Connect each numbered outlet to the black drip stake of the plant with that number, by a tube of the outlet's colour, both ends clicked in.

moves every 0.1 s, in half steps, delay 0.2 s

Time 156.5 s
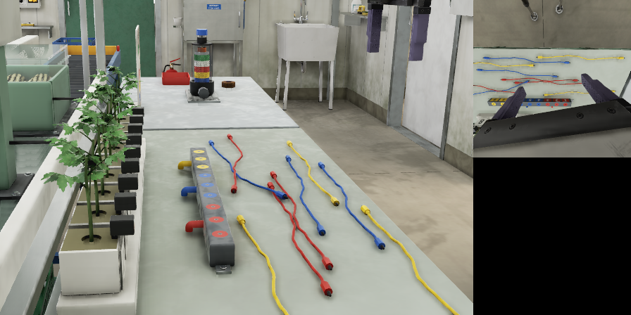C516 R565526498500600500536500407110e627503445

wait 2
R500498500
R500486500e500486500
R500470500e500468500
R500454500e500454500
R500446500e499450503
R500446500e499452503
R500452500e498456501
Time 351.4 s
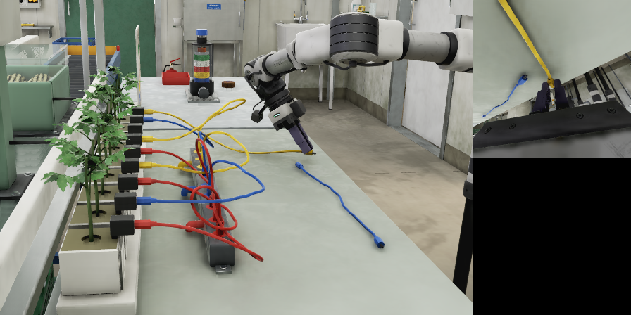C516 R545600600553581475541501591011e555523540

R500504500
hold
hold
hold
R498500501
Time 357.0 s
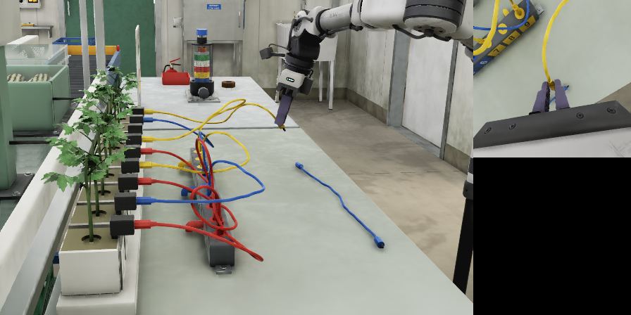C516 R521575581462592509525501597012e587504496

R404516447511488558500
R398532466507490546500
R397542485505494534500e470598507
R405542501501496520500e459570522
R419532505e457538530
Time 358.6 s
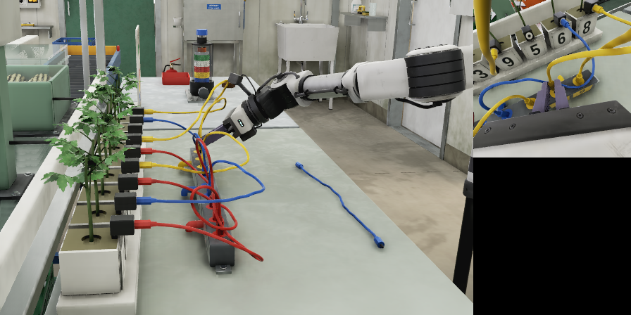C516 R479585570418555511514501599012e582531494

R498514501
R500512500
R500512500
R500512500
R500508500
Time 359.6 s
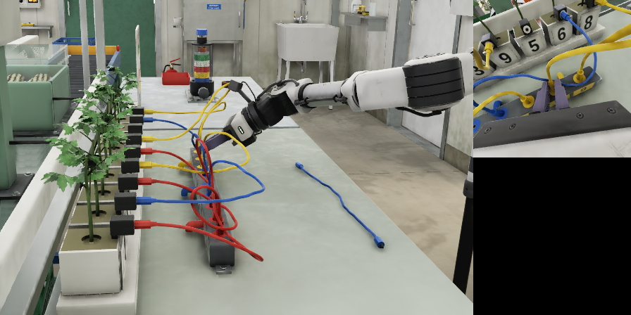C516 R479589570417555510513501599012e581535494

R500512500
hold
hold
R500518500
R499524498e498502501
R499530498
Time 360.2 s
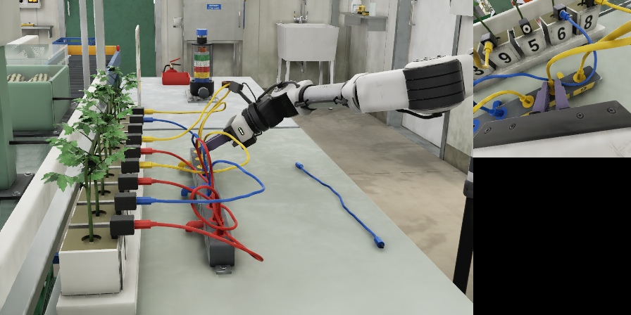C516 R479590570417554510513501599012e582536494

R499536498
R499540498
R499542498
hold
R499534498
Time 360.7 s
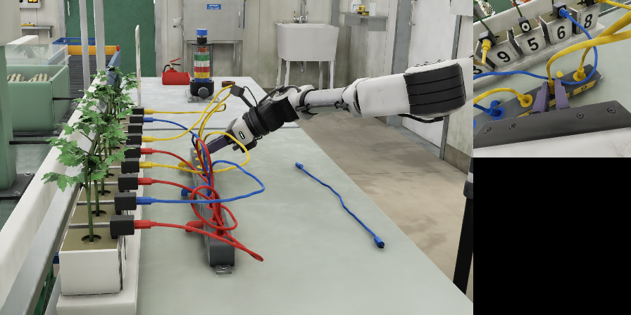C516 R479591570416552511513501599012e582538494

R499518498
R499504498
R499500498
hold
hold
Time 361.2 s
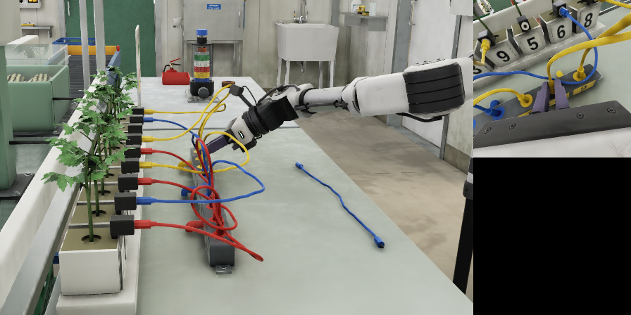C516 R479591570417554511513501599012e582537494

R499500498500500500514
hold
hold
hold
hold
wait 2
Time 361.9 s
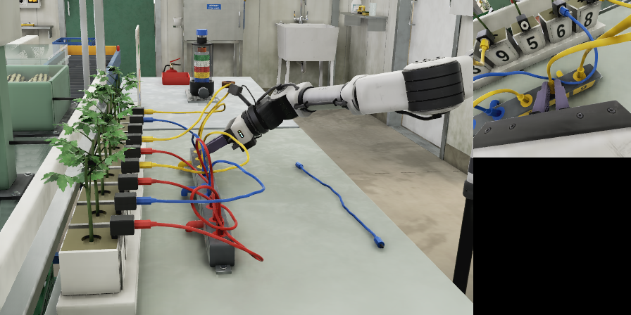C516 R479591570417555511513500599014e582537494

hold
R503500501
R518498499e506492494
R537494496e518488483
R563486491e536486469
R583478490499500498500e547482461
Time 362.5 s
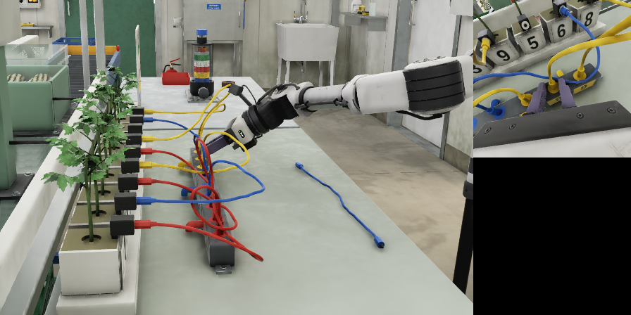C516 R480591570417555511513501599026e582536494

R601466485499500494500
R611458486499502489497e562446460
R619466498497516486500e571430462
R624486511497532481500e576422468
R618500521495554478500e580398480
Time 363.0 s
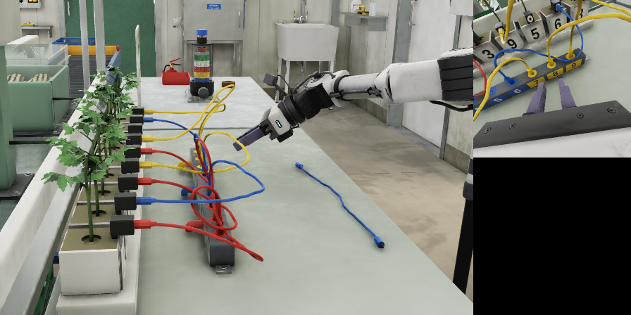C516 R505582567420559511514501599026e598525483

R607502522492568477500e575378496
R585502518493564483500e557394508
R560500515493554488500e533414519
R545500512494548489500e515420528
R536502508496544493500e507440526
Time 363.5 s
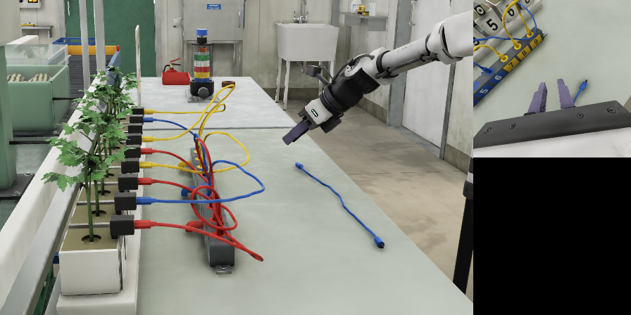C516 R531582571441571538555501584023e613504480

R526504506496540497500e507502496
R520506507496540497500e508568468
R520510507497542495500e508596460
R516524512498542496500
R505550522499540498500
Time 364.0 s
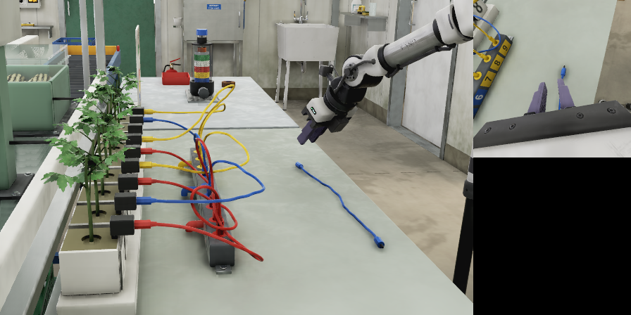C516 R540583573466577554585500553023e617504479

R496564527500532500500
R493556524500522500500
R495536516500512500500
R498520508500506500500
R497510504
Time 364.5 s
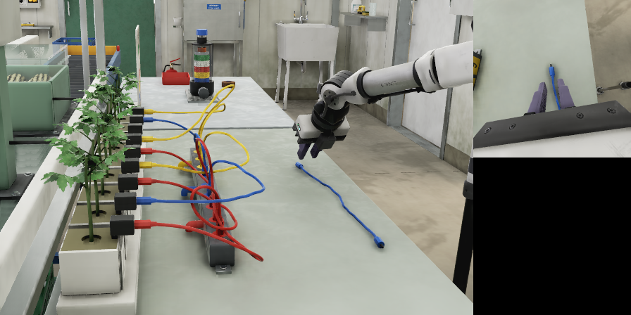C516 R541595578483577561596499528023e608522478

R498504501
hold
hold
R499500507499500503500
R497502515
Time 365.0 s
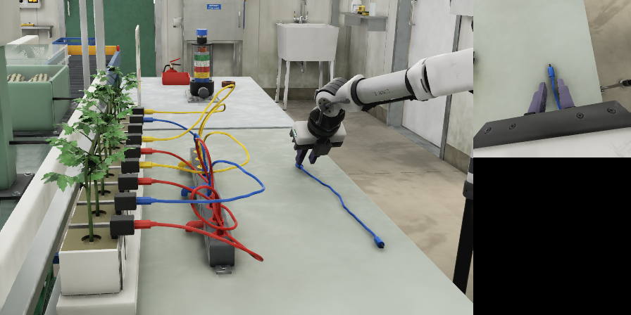C516 R540597579484577562597499526023e607523479

R494506526
R491508530
R490516528
R493522522
R498522513
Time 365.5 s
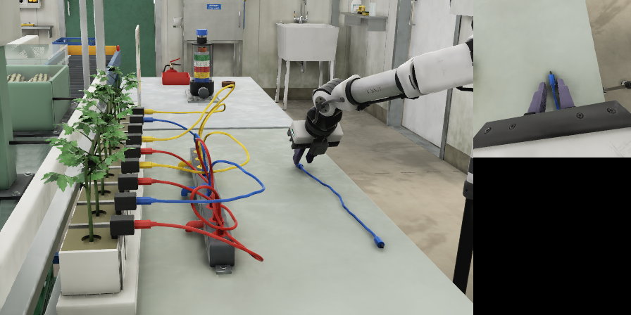C516 R539599585483577561597500526023e601522482

R498516505
R500510500
hold
hold
R500502500500498500478
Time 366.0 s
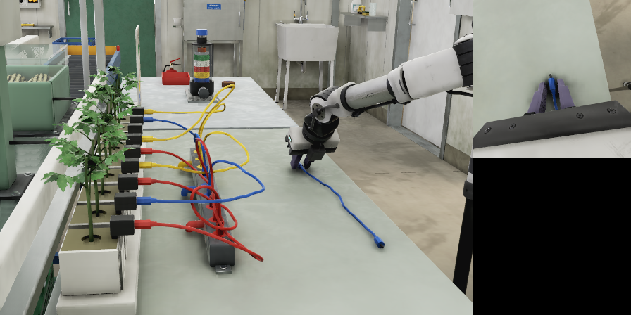C516 R538603587483577562597500526023e598523483

hold
R500502500500500500500
hold
hold
hold
hold
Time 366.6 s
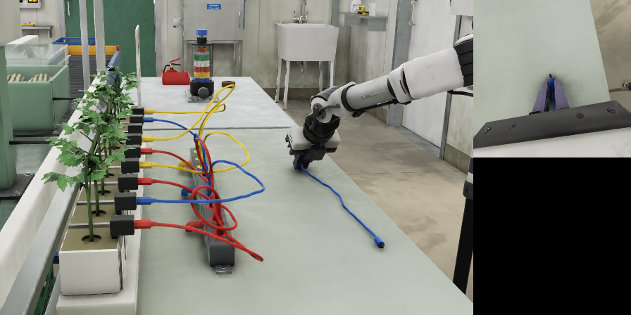C516 R539603587483577562596500526011e598523483

hold
R498484501500494500500
R499462503500488500500
R500434500500480500500
R497414495500472500500
R484400479500462500500e543422500
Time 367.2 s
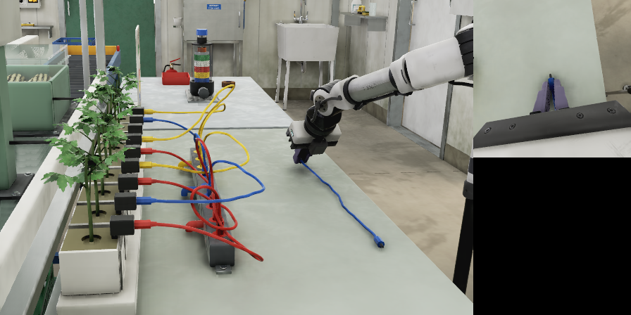C516 R538598587480577561595500532010e599519483

R470396461500458500500e554460487
R457400448502454499500e551486482
R446406442500452500500e536496487
R437414445500450500500e517500493
R428418450501448502500e496496505
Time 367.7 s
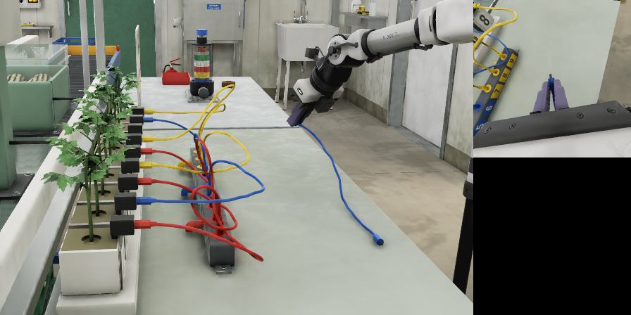C516 R531572578459577549577500564010e609504482

R419422455501444502500e474496511
R414428458500442500500e458486523
R402448462500442500500e436496532
R391472470498444501500e420494545
R382502491498450501500e403496561
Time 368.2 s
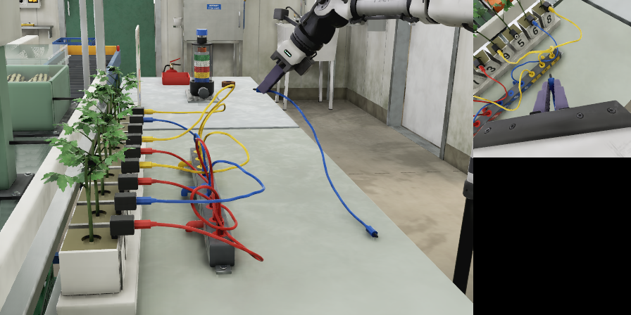C516 R511552565441577524538500593010e607503483

R380526512498458501500
R383548522498466501500
R391564522498470501500
R406584516501476502500
R420596511501482502500
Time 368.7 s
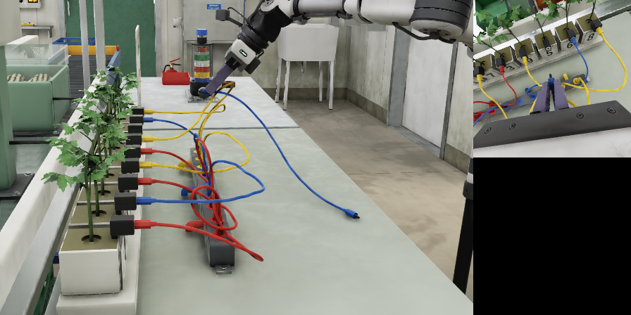C516 R478558566437577497496501600010e578506503

R427586503498490501500
R432562500498496501500
R446536497
R460518497500500500500
R476510497
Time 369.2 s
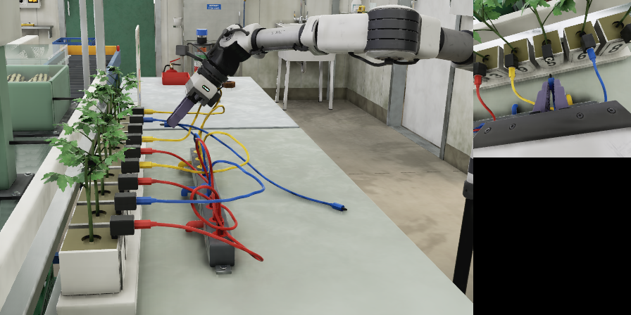C516 R461575567437577491487501599010e567516513

R488504499
hold
R497500499
hold
R500502500
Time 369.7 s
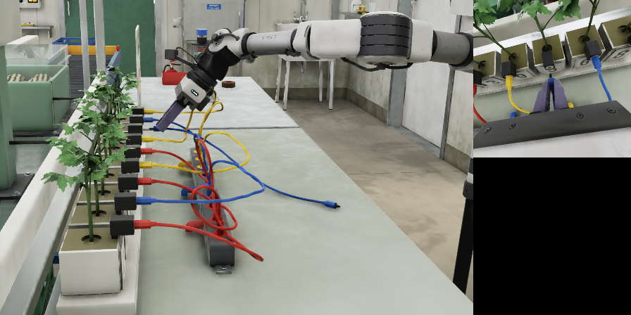C516 R456577566437577491487501599010e564519517

hold
hold
hold
R492500502
R485500501
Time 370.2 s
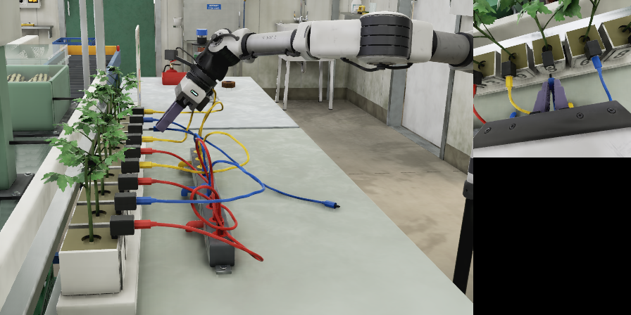C516 R456577566437577491487501599010e564519517

R485502501
R487500500
R488500499
R487500498
R485500497
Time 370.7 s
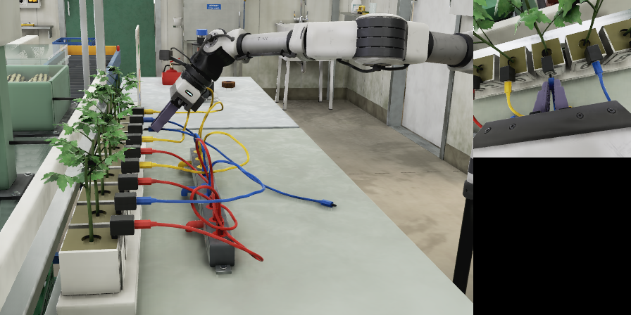C516 R453577567437577491487501599010e563520519

R480500497
R476500497
R473500496
R470500495
R473500496
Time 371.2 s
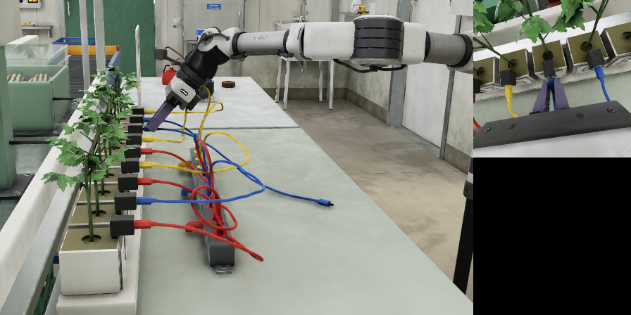C516 R451577566439578491487501599011e562521521

hold
R476500497
R488500499
R500500500
R503500501
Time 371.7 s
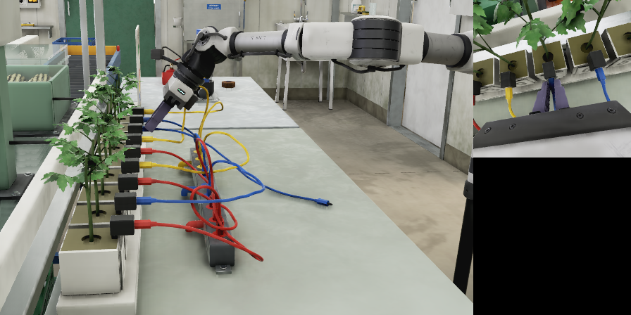C516 R450577566439579491487502599011e561521522

R503500501
hold
hold
R503500501500500500514
hold
hold
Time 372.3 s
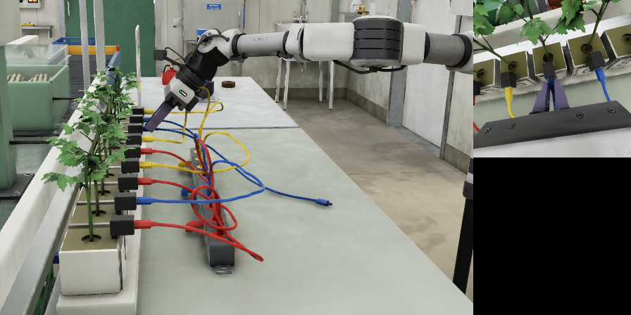C516 R450577566437577491487501599011e562521521

hold
R500500500
hold
R505492502
R520480503
R534460504
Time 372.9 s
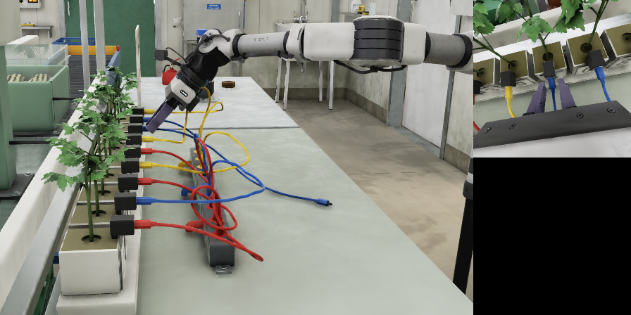C516 R451577566437577491487501599025e562521520

R548440506
R559418509500500496500
R565402511502500490500
R577408504502502483497
R597440491504506473500
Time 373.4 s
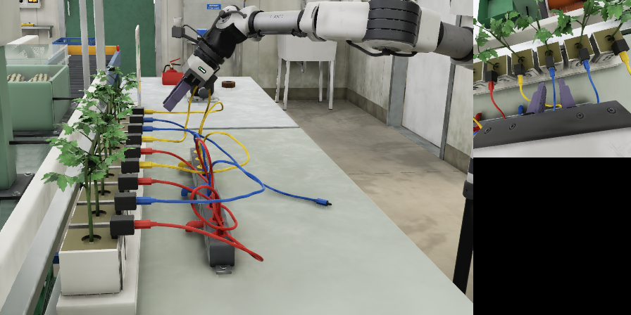C516 R462562568438578491487501599025e567513515

R611472470504510461500
R613494449504518452500
R610502434503524446500
R610508425501526443500
R610510425497526440500
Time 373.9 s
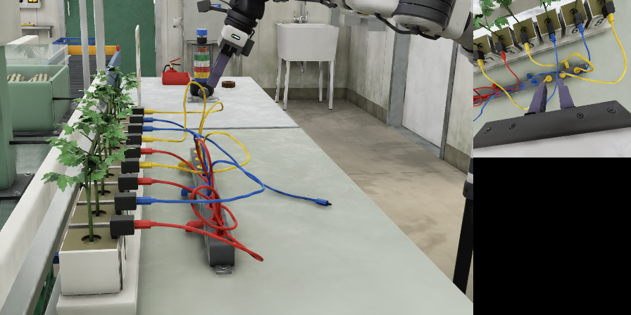C516 R491551558468595498499501600022e580503503

R611516427496526438500
R607530433494524438500
R601552439491520437500
R593574445488518440500e496508500
R587588451487516446500e492510502
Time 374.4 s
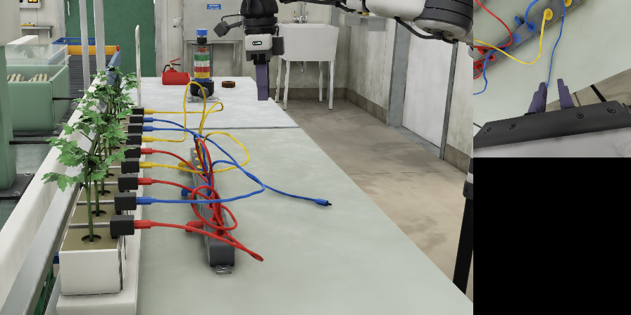C516 R518557541519598495521501598022e584505497

R582594454486518453500e493506504
R576598455488520461500e492512502
R566592458490526473500e501518493
R555582464495534487500e509522484
R539564472498536496500
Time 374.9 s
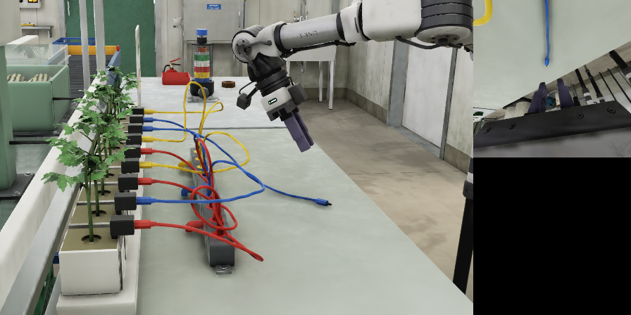C516 R539581529552582478538500592022e583508497

R526544481500532500500
R515528490500524500500
R506516494500514500500
R501506497500508500500
R502502499
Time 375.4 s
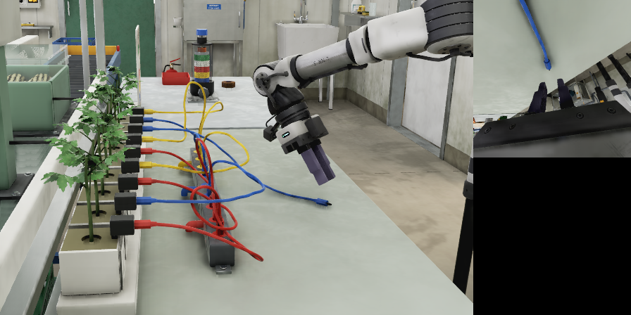C516 R546592524547581466559500581022e586510494

hold
hold
hold
R496506502
R491514505
R488524507500498500500
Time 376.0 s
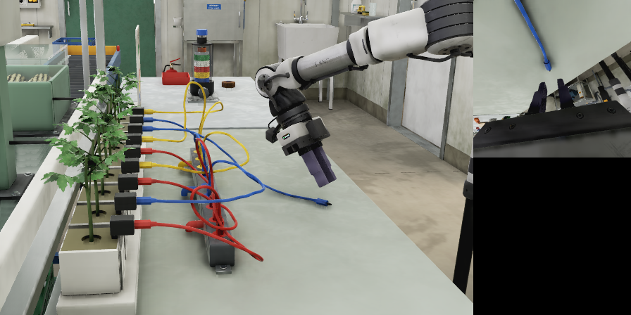C516 R546592524546581465561500579022e586511494

R488532507
R489536506
R493534504
R496528502
R500520500
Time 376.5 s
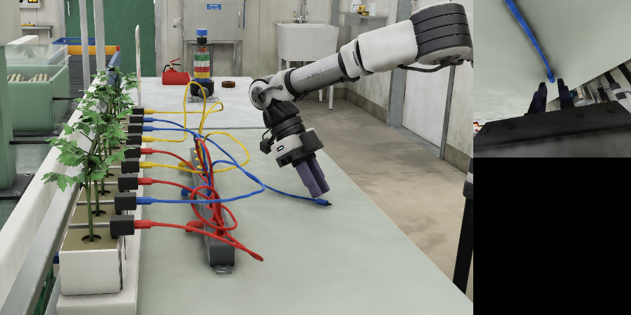C516 R543599525547581465560500580022e582515496

hold
R500502500
R500500500500500500478
hold
hold
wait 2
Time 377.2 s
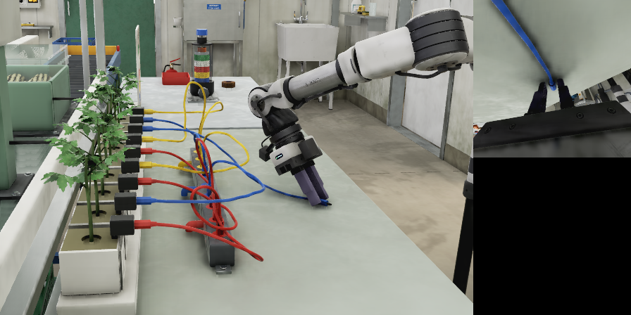C516 R543603525547581465560500580017e581518496

hold
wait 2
R498484505502498504500
R492464511506498508500
R484438517511494517500
R476422519519490526500
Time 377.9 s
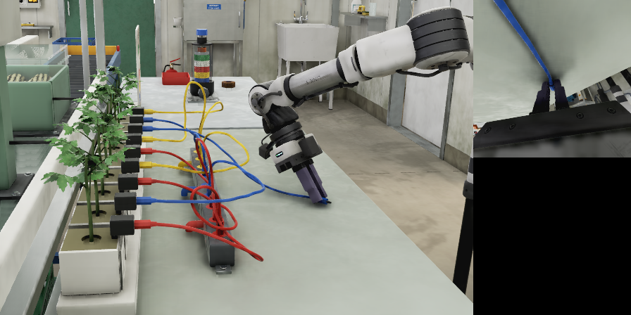C516 R543601526546582466560500580011e582517496

R464412513527484542500
R453412505534480555500
R446422497535478561500
R443434492534478563500
R441446491530478565500e596524451
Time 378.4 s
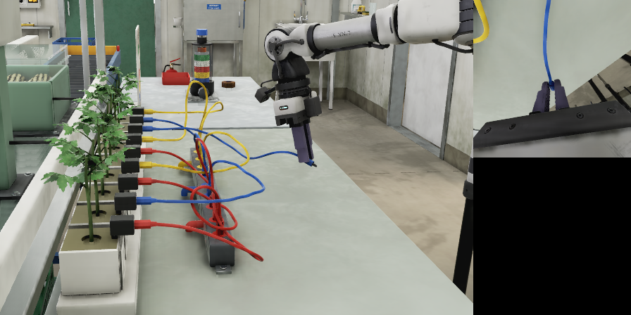C516 R534580529516598490549501587011e596507488

R436458491529476566500e586542456
R426474492524474566500e564550468
R413486494520474567500e542556477
R402498500516476564500e517566484
R399510502515478562500e497580490
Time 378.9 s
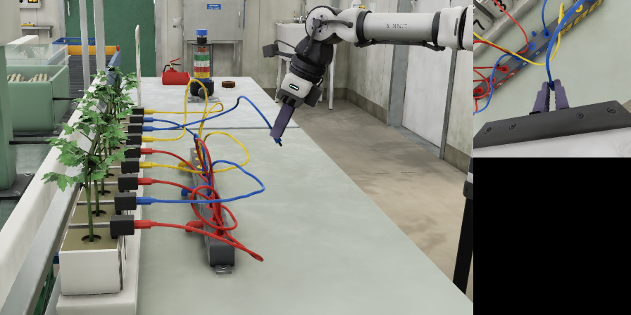C516 R514569527453587512526501596011e620516475

R413544503511484555500
R432576505507490546500
R444580501503494530500
R447564494501496515500
R456540490
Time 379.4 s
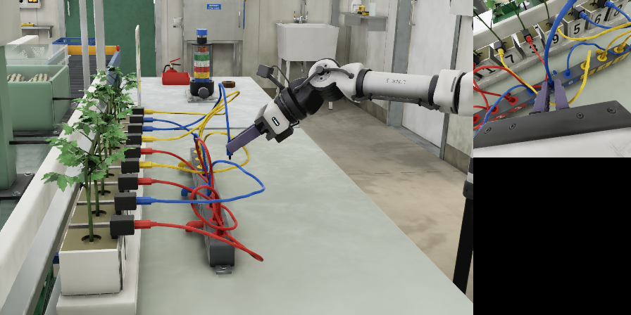C516 R494578528420559511514500599011e619536474

R467520488
R479508491
R489504497
hold
R499500498
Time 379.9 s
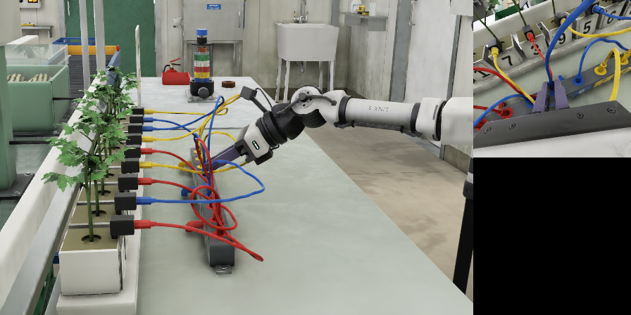C516 R485585526418556511513500599011e613547477

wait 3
R500508500
R499516503500502500500
R499516503
R500514500
R502512499
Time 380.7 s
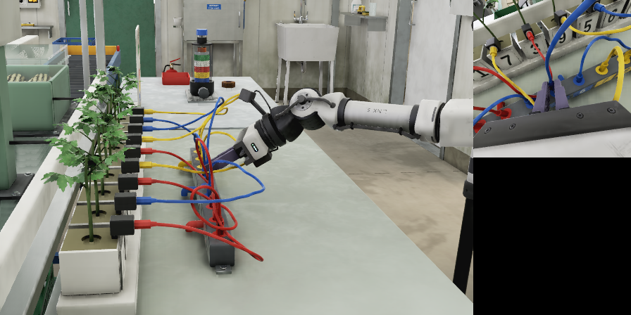C516 R485587526418556511513500599011e613548477

R500512500
R499508498
hold
hold
R500512500
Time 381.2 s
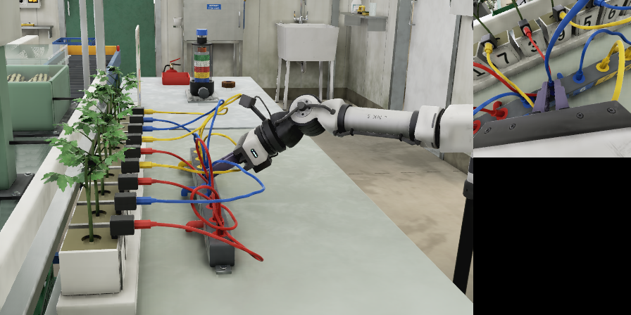C516 R485589526417555511514500599011e614550478

R500516500
R499516498
hold
hold
hold
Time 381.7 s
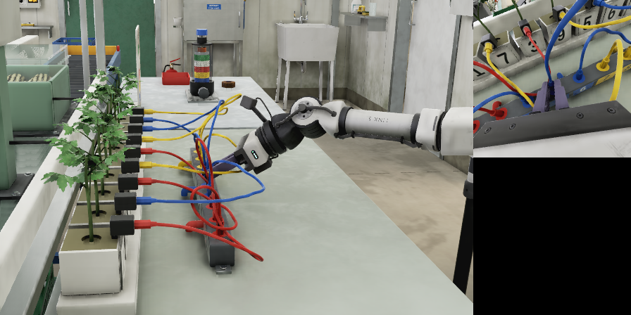C516 R485589526417554512514500599011e614551478

R500518500
R500522500e496502502
R500530500e495504503
R500538500e493506504
R500542500
R497544499
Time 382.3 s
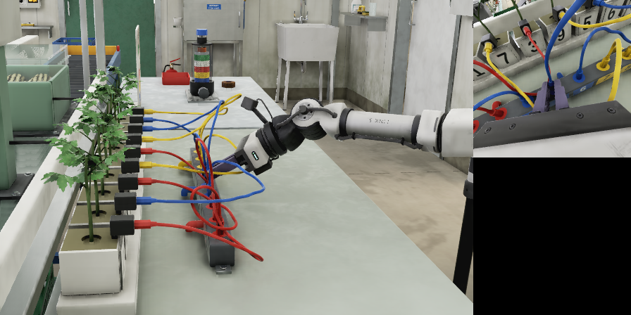C516 R485589526416553512514501599011e615552478

R497544499
R497540499499498489500
R498524501
R498508501
R498504501
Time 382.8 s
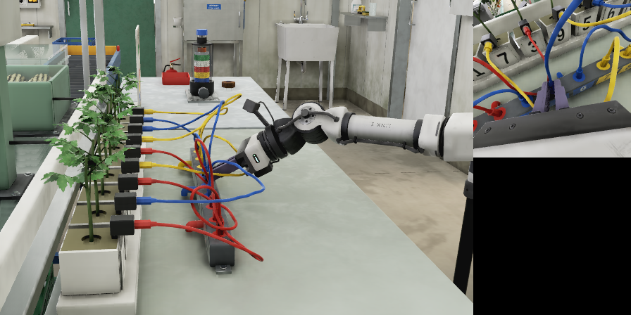C516 R485590526415551511514501599011e615554478

hold
hold
R500500500500500500500
hold
hold
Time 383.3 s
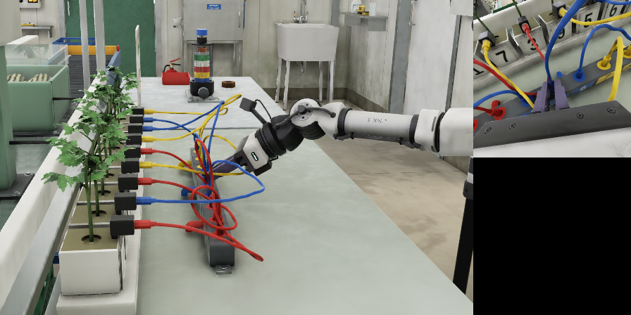C516 R485590526417555511513501599011e614551478

hold
R500500500500500500510
R500500500500500500508
hold
hold
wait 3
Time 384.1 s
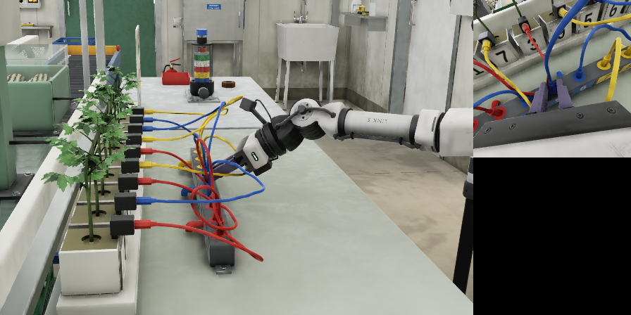C516 R485590526417555511513501599019e614551478

hold
R496490500501500497500
R492480502
R490476503
R493484504
R496492502
hold
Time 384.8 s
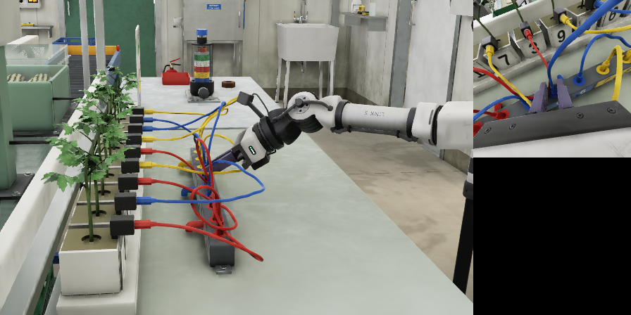C516 R484587526418556511513500599019e612548478

hold
R500500500500500500481
hold
hold
hold
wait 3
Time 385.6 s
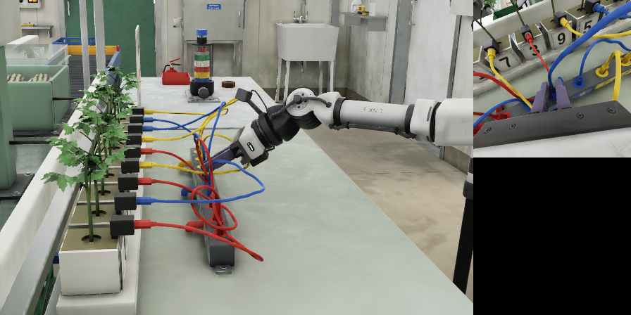C516 R483586526418556511513500599006e612548478

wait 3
R500506500
R500510500
R500516500
R500522500
R500528500
R500534500
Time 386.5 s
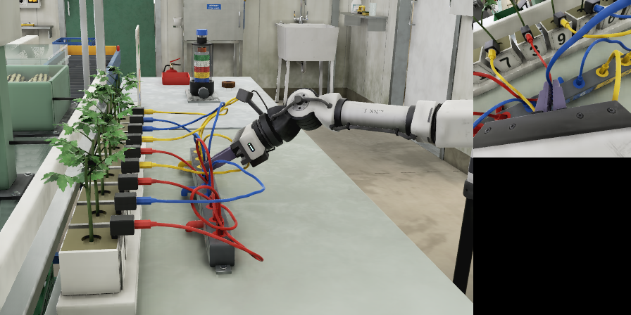C516 R483586526417555511513501599006e612549478

R500540500
R498546501
hold
hold
hold
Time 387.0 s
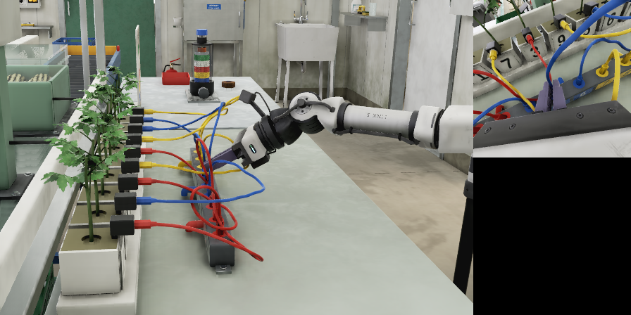C516 R484586526415552511514501599006e613551478

R498536501
R498528501
R498522501
R498516501e488480499
R498510501e488478499
